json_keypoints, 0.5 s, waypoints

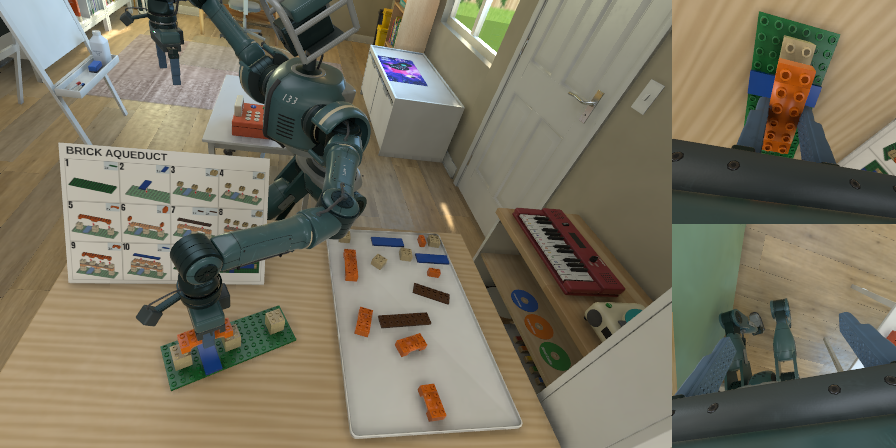R 359 -211 1074, 0 0 -100, 0 -100 0, 110. L 542 507 878, 0 0 -100, -9 -100 0, 30. Base. Camera 645 894 1526, -52 -54 -66, -80 57 17
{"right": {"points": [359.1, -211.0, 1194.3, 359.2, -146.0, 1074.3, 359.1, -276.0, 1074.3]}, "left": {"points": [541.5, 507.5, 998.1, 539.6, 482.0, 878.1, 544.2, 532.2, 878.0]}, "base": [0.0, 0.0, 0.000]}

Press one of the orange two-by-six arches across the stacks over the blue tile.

{"left": {"points": [542.5, 507.0, 992.5, 541.0, 496.4, 872.5, 543.1, 516.3, 872.4]}, "base": [-0.1, 0.0, 0.000]}
